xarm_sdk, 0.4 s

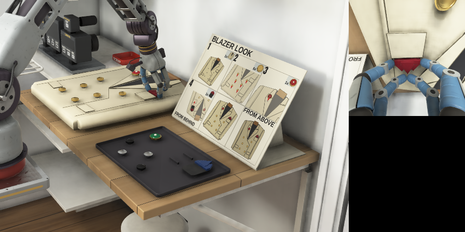R 929 242 60, 29 2 -96, 0 100 2, 53, tips 18 -33 146, 18 36 147, -18 7 146, -18 -8 146. Camera -33 -1248 744, 52 75 -40, 83 -56 3
arm.set_servo_cartesian([929.0, 242.4, 60.5, 178.8, 16.7, 179.9])
arm.set_gripper_position(355)
arm.move_thumb(18.0, -32.7, 146.2)
arm.move_index(18.4, 36.0, 146.8)
arm.move_middle(-18.4, 7.3, 146.0)
arm.move_ring(-18.4, -7.8, 145.8)

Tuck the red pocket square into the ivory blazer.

arm.set_servo_cartesian([929.1, 242.4, 59.9, 178.8, 16.8, 179.8])
arm.set_gripper_position(575)
arm.move_thumb(19.0, -48.9, 146.1)
arm.move_index(18.4, 53.9, 145.6)
arm.move_middle(-18.4, 33.7, 146.0)
arm.move_ring(-18.4, -34.2, 145.8)
